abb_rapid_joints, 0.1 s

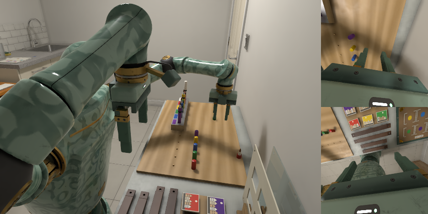R joints 157 40 -88 106 -95 140 -158, 377 -165 341, 0 0 -100, 0 -100 0, 110. L joints 133 46 -109 80 144 -113 -30, 609 316 146, 1 0 -100, 99 -14 1, 38. Torso joints 162. Base. Camera 512 -542 590, -18 88 -43, 98 20 -1
T_ROB_R: MoveAbsJ [157.3,39.5,-87.6,106.4,-95.5,140.1,-157.6], vmax, fine, tool0;
T_ROB_R: g_MoveTo 110.0;
T_ROB_L: MoveAbsJ [133.2,45.5,-108.9,79.7,144.2,-112.8,-29.5], vmax, fine, tool0;
T_ROB_L: g_MoveTo 37.8;
Set_torso [161.6];
Set_base [0.0,0.0,0.0];

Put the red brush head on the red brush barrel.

T_ROB_L: MoveAbsJ [134.0,43.0,-110.7,77.6,145.1,-111.6,-20.9], vmax, fine, tool0;
Set_base [0.1,-0.2,0.0];
